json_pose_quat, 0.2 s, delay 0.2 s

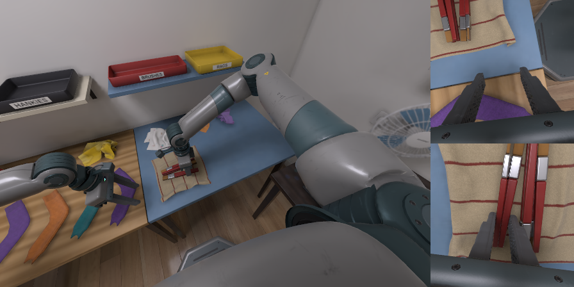R 514 -45 15, 0 -1 -100, 100 -9 0, 22. L 450 177 89, 0 -34 -94, -100 0 0, 61. Base. Head -23 49. Camera 128 -29 649, 60 -25 -76, -38 -92 0
{"right": {"position": [0.514, -0.045, 0.015], "rotation": [0.002, 0.738, 0.675, -0.002], "gripper": 0.022}, "left": {"position": [0.450, 0.177, 0.089], "rotation": [0.121, 0.696, -0.697, 0.124], "gripper": 0.061}, "base": [0.000, 0.000, 0.000], "head": [-0.395, 0.858]}

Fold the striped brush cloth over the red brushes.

{"right": {"position": [0.514, -0.045, 0.021], "gripper": 0.017}}
